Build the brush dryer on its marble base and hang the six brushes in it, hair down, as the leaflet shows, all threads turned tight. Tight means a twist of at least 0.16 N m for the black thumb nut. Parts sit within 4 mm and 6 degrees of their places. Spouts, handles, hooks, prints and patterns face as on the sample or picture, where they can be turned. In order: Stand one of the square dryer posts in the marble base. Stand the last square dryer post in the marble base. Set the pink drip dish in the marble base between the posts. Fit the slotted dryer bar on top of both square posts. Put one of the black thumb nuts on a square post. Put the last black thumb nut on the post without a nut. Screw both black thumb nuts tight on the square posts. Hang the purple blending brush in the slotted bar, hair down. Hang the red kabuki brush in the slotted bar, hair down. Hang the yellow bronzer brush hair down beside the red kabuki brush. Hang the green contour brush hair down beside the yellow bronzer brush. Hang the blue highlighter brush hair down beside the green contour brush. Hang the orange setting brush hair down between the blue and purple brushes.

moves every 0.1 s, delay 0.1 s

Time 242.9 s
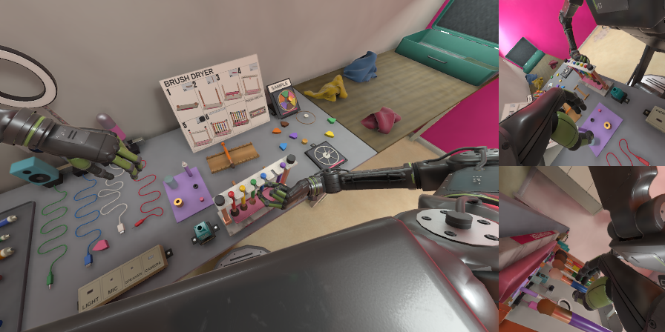C557 R509624305409502540460496409019t515530625i524565626m507564625r490542558l478542552e614571288 L421586296501600500401500484042t515482624i524425625m506424626r490460566l478461559e365542228 E484556

R509499495m500501501r500499505l500499502
R517498492r500499504l501498503
R525493488498499499500r500500502l501499504
R530486486496499497500r500500502
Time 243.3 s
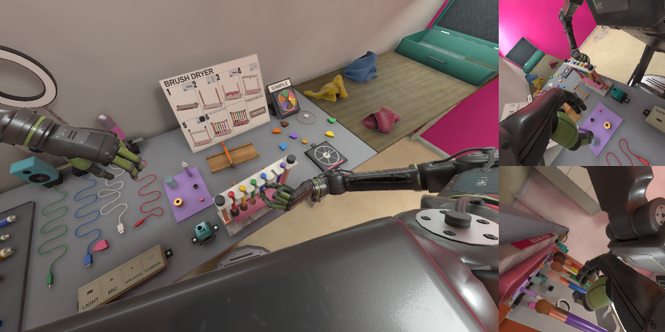C557 R512624304409502540460496409020t515529625i524564625m507565626r490540564l478540556e615569285 L421586296501600500401500484042t515482624i524425625m506424626r490460566l478461559e365542228 E484556

R530473488493498494500
R527462491489496492500l500500501
R520457498486496490500
R514456507485497490500
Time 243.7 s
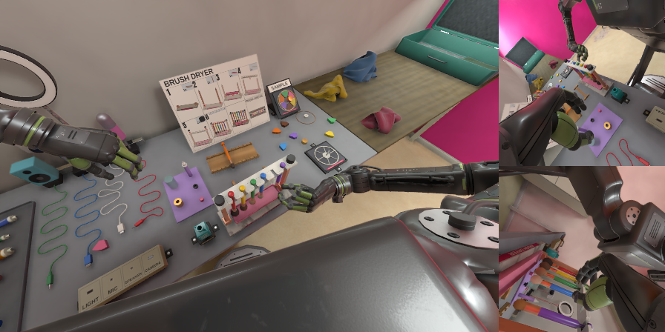C557 R525614299408514536462489408020t515529625i524564625m507565626r490540566l479539559e623556274 L421586296501600500401500484042t515482624i524425625m506424626r490460566l478461559e364542229 E484556

R509457517484498491500
R505460526483499491500
R497467533483500490500
R488476536484502489500
